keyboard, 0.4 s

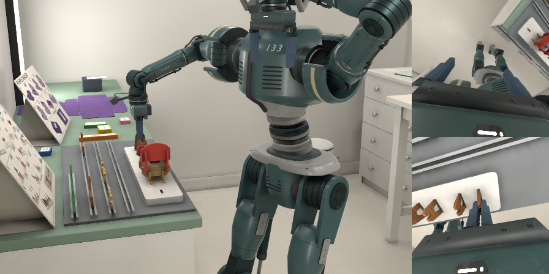R -246 537 1914, 0 100 0, -25 0 97, 6. L 160 189 1352, 0 100 0, -62 0 78, 110. Base. Camera 620, 0 27 96, 100 1 0

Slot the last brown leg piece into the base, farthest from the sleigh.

R> f10 x6
